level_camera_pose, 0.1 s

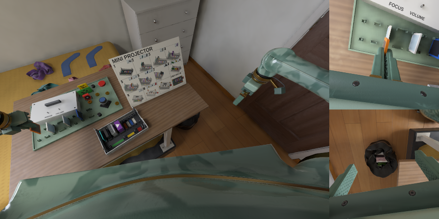R 389 485 355, 0 100 0, -75 0 -66, 110. L -622 526 209, -15 96 23, 85 1 53, 3. Base. Head -8 60. Camera 1465, 0 87 50, 100 0 0
R597621339500600500425500434110 L345631302485596523585501553003 B500500500 E500500

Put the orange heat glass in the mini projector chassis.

L361631305486596522584500554000
